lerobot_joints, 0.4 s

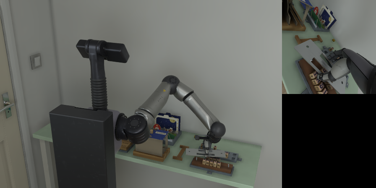R joints 121 12 -68 113 -87 84 45, 324 -422 72, -3 11 -99, 96 27 0, 53, tips 13 5 105, 17 71 105, 3 71 105, -11 70 102. Torso joints 706. Base. Camera -1073 -601 917, 87 32 -36, 34 -94 -1
{"j1.pos": 121.5, "j2.pos": 12.0, "j3.pos": -68.0, "j4.pos": 113.3, "j5.pos": -86.7, "j6.pos": 83.5, "j7.pos": 44.9, "grip.pos": 66, "thumb_x.pos": 13.4, "thumb_y.pos": 5.2, "thumb_z.pos": 104.6, "index_x.pos": 17.4, "index_y.pos": 70.9, "index_z.pos": 105.3, "middle_x.pos": 3.0, "middle_y.pos": 70.8, "middle_z.pos": 105.1, "ring_x.pos": -10.8, "ring_y.pos": 70.4, "ring_z.pos": 102.5, "t1.pos": 706.4, "forward.pos": 0.0, "left.pos": 0.0, "turn_left.pos": 0.0}

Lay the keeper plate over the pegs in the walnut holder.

{"j1.pos": 121.4, "j2.pos": 15.8, "j3.pos": -69.6, "j4.pos": 115.2, "j5.pos": -78.2, "j6.pos": 77.4, "j7.pos": 53.7, "grip.pos": 48, "thumb_x.pos": 12.4, "thumb_y.pos": 23.2, "thumb_z.pos": 103.6, "index_x.pos": 17.3, "index_y.pos": 61.6, "index_z.pos": 104.6, "middle_x.pos": 3.2, "middle_y.pos": 64.9, "middle_z.pos": 104.0, "ring_x.pos": -9.8, "ring_y.pos": 67.4, "ring_z.pos": 101.5, "t1.pos": 706.4, "forward.pos": -0.1, "left.pos": 0.0, "turn_left.pos": 0.0}
